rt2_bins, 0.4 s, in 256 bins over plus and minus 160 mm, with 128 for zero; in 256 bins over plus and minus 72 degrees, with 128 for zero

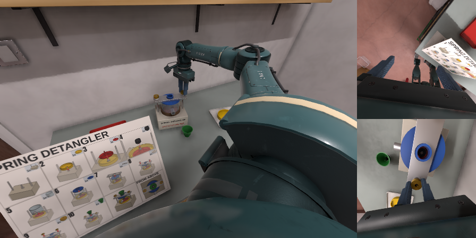R 464 -578 189, 0 1 -100, 98 -21 0, 25. L 464 230 390, 0 0 -100, 0 -100 0, 110. Base. Head -51 41. Camera 82 -65 556, 47 -58 -66, -78 -63 0

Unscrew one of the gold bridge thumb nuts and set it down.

0 128 128 130 127 128 179 210 128 128 128 128 128 128 0 128 128 128 128 128
